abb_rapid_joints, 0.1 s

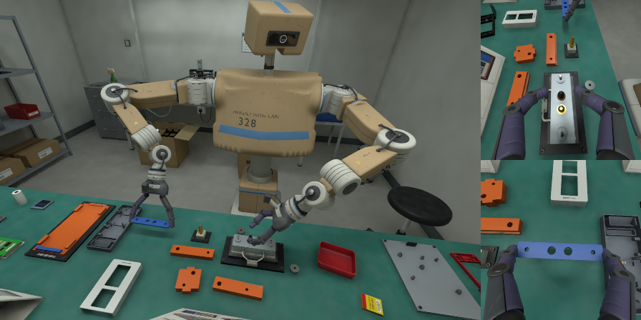R joints 92 67 -124 126 -34 -45 -141, 401 -357 59, 57 0 -82, 0 -100 0, 126, tips 0 -76 145, 0 71 145. L joints 80 22 -95 83 -41 13 152, 432 -3 105, 0 -70 -71, -100 0 0, 40, tips 0 29 146, 0 -28 147. Torso joints 509. Base. Camera 903 9 641, -85 -10 -51, -14 99 3
T_ROB_R: MoveAbsJ [92.1,67.0,-123.7,126.4,-34.4,-44.9,-140.6], vmax, fine, tool0;
T_ROB_R: g_MoveTo 126.1;
T_ROB_R: Set_thumb [0.0,-76.2,144.8];
T_ROB_R: Set_index [0.0,71.3,145.3];
T_ROB_L: MoveAbsJ [80.1,22.3,-94.7,83.1,-41.0,13.3,151.8], vmax, fine, tool0;
T_ROB_L: g_MoveTo 40.4;
T_ROB_L: Set_thumb [0.0,28.9,145.6];
T_ROB_L: Set_index [0.0,-28.1,146.6];
Set_torso [508.8];
Set_base [0.0,0.0,0.0];

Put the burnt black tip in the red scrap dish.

T_ROB_R: MoveAbsJ [92.1,66.9,-123.6,126.5,-34.5,-44.9,-140.4], vmax, fine, tool0;
T_ROB_R: g_MoveTo 116.1;
T_ROB_R: Set_thumb [0.0,-55.5,150.9];
T_ROB_R: Set_index [0.0,40.8,149.7];
T_ROB_L: MoveAbsJ [80.1,22.3,-94.7,83.1,-41.0,13.4,151.7], vmax, fine, tool0;
T_ROB_L: g_MoveTo 40.8;
T_ROB_L: Set_thumb [0.0,29.4,145.6];
T_ROB_L: Set_index [0.0,-28.2,146.5];
